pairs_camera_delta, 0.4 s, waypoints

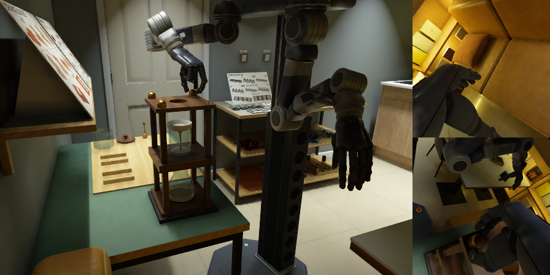R -46 -166 996, -1 95 32, 89 15 -43, 32, tips 15 23 124, 24 71 125, 6 70 125, -10 40 66, -21 39 59. L 330 89 719, 0 95 31, 21 -31 93, 96, tips 15 12 123, 21 -106 124, 4 -106 125, -13 -107 122, -28 -104 102. Base. Camera 547, 0 -95 -32

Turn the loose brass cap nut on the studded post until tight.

R: position x=-1 y=+4 z=+0 rotation rx=+0.5 ry=-43.6 rz=-14.2 thumb thumb_x=+0 thumb_y=+0 thumb_z=+0 ring ring_x=+0 ring_y=+0 ring_z=-1 little little_x=+0 little_y=+0 little_z=-1 | L: position x=+1 y=+1 z=-1 rotation rx=+0.4 ry=+0.3 rz=+0.0 | base forward=+0 left=+1 turn_left=+0.0
